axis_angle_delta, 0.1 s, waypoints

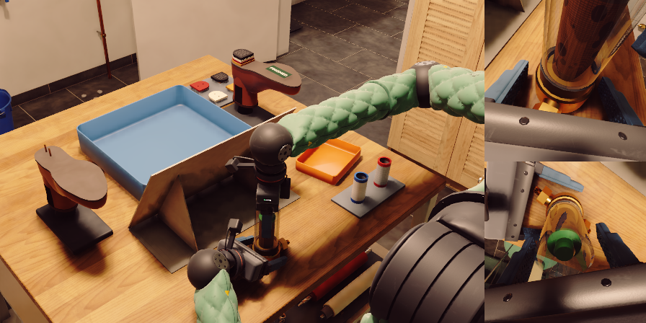R 575 0 120, 0 0 -100, 65 -76 0, 76. L 575 4 22, 8 -90 -42, -100 -9 0, 90. Camera -67 692 993, 58 -55 -60, -69 -73 1

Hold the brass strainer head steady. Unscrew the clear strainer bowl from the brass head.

right position: 0.0 0.0 -0.2; rotation: 0.05 -1.00 0.05 0.1
left position: 0.0 0.0 -0.1; rotation: -0.46 -0.21 0.86 0.6
